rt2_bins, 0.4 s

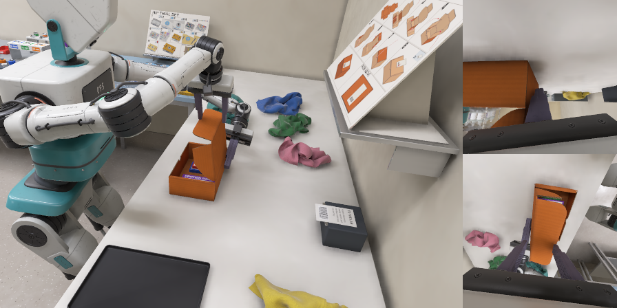R 486 51 252, 3 39 -92, -99 10 1, 69. L 549 76 51, -15 -88 -45, 98 -10 -14, 0. Base. Camera 568 -882 695, -1 85 -53, 100 6 8

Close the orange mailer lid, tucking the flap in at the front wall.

0 113 130 100 116 128 129 119 128 128 128 128 128 128 255 128 128 128
